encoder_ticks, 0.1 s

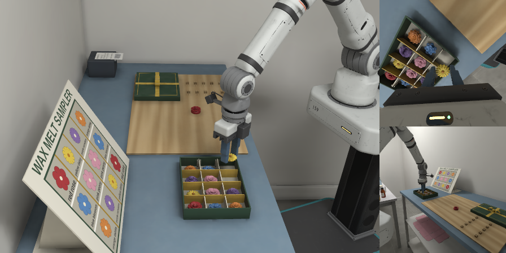R joints -13 40 98 0 42 78, 607 122 71, -1 -1 -100, -90 -43 1, 35. Torso joints 534. Base. Camera 1108 925 721, -36 -78 -51, -92 40 4
1904,2506,3161,2045,2530,2931,35,534,0,0,2048

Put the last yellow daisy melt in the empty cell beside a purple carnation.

1879,2531,3119,2048,2545,2954,31,534,0,0,2048
